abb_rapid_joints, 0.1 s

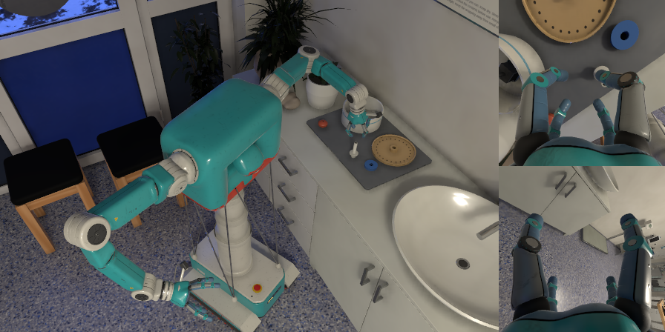R joints -11 108 -57 121 62 44 81, 284 -421 125, 73 57 -38, 65 -75 12, 126, tips 0 -73 123, 72 0 123, 0 72 123, -72 0 123. L joints -30 79 22 121 -112 83 -6, 276 561 135, 11 16 -98, 90 -42 3, 56, tips 0 35 123, 34 0 123, 0 -35 123, -35 0 123. Torso joints 422. Base. Camera 828 -832 1442, -45 52 -73, 78 62 -3
T_ROB_R: MoveAbsJ [-10.8,107.5,-56.5,121.1,61.7,44.4,81.1], vmax, fine, tool0;
T_ROB_R: g_MoveTo 126.1;
T_ROB_R: Set_thumb [0.0,-72.6,123.2];
T_ROB_R: Set_index [72.4,0.0,123.3];
T_ROB_R: Set_middle [0.0,72.4,123.3];
T_ROB_R: Set_ring [-72.4,0.0,123.3];
T_ROB_L: MoveAbsJ [-29.7,78.7,21.6,121.4,-111.9,83.5,-5.8], vmax, fine, tool0;
T_ROB_L: g_MoveTo 56.1;
T_ROB_L: Set_thumb [0.0,34.7,123.0];
T_ROB_L: Set_index [34.4,0.0,123.2];
T_ROB_L: Set_middle [0.0,-34.8,123.1];
T_ROB_L: Set_ring [-34.9,0.0,123.4];
Set_torso [422.2];
Set_base [0.0,0.0,0.0];

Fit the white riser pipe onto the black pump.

T_ROB_L: MoveAbsJ [-21.0,81.4,14.4,117.7,-102.8,85.8,-5.5], vmax, fine, tool0;
T_ROB_L: g_MoveTo 56.3;
T_ROB_L: Set_thumb [0.0,35.5,123.0];
T_ROB_L: Set_index [34.5,0.0,123.1];
T_ROB_L: Set_middle [0.0,-35.6,123.0];
T_ROB_L: Set_ring [-35.4,0.0,123.3];
